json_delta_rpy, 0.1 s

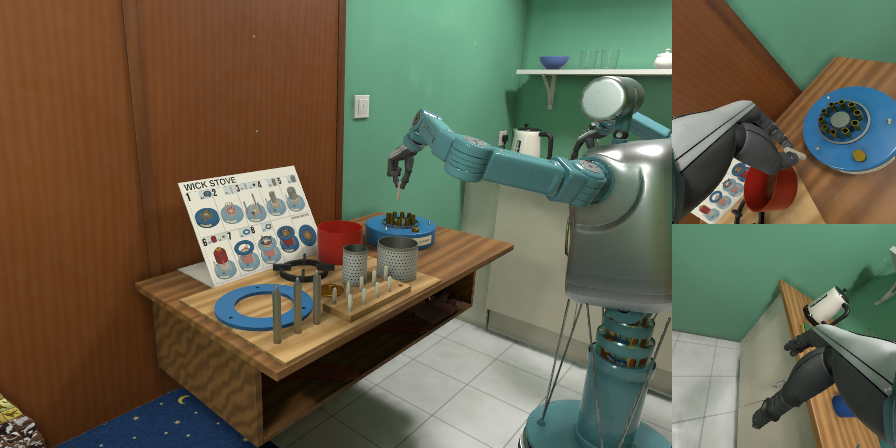R 424 -521 249, 0 0 -100, 88 -48 0, 96, tips 15 -12 123, 21 106 124, 4 106 125. L 592 354 231, 0 0 -100, -100 -2 0, 1, tips 15 -34 124, 16 -56 125, 6 -44 71. Base. Camera -422 1443 538, 74 -61 -29, -63 -78 2

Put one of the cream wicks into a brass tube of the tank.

{"left": {"position": {"x": 17.2, "y": -16.9, "z": -2.7}, "grip": 0.00}}
